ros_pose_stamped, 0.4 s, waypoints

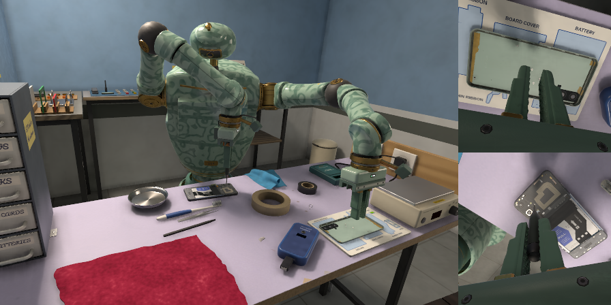R 477 42 92, 1 -1 -100, 96 -29 1, 11. L 707 358 54, 12 2 -99, 40 -92 3, 12. Base. Camera 1282 -34 419, -94 9 -34, 8 100 5
right_pose: {position: {x: 0.4770, y: 0.0422, z: 0.0921}, orientation: {x: 0.803, y: 0.596, z: -0.001, w: 0.007}}
right_gripper: {position: 0.0111}
left_pose: {position: {x: 0.7074, y: 0.3580, z: 0.0537}, orientation: {x: 0.977, y: 0.202, z: 0.060, w: 0.002}}
left_gripper: {position: 0.0121}
base: {forward: 0.0000, left: 0.0000, turn_left: 0.000}

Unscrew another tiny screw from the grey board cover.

right_pose: {position: {x: 0.4769, y: 0.0415, z: 0.0905}, orientation: {x: 0.730, y: 0.683, z: 0.000, w: 0.006}}
right_gripper: {position: 0.0000}
left_pose: {position: {x: 0.7075, y: 0.3579, z: 0.0536}, orientation: {x: 0.977, y: 0.202, z: 0.061, w: 0.002}}
base: {forward: 0.0000, left: -0.0001, turn_left: 0.000}
